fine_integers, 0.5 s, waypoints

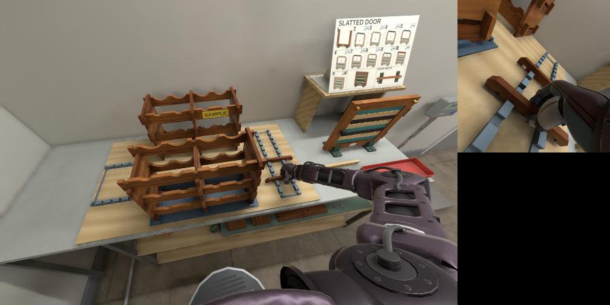R 472 -401 835, 1 -1 -100, 100 -9 1, 7, tips 12 29 104, 20 49 105, 4 49 105, -9 36 47, -18 35 43. Base. Head -15 49. Camera 125 -24 1526, 63 -17 -76, -26 -96 0
47186,-40074,83470,23116,21136,-19,658,1241,2950,10406,1979,4869,10485,399,4867,10514,-884,3568,4734,-1831,3500,4312,0,0,0,-2672,8590

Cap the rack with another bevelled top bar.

42412,-36631,102073,19035,24847,2,0,1573,5214,9435,1772,3915,10126,413,3695,9936,-902,3582,4704,-1798,3507,4322,-7,-16,0,-2685,8589
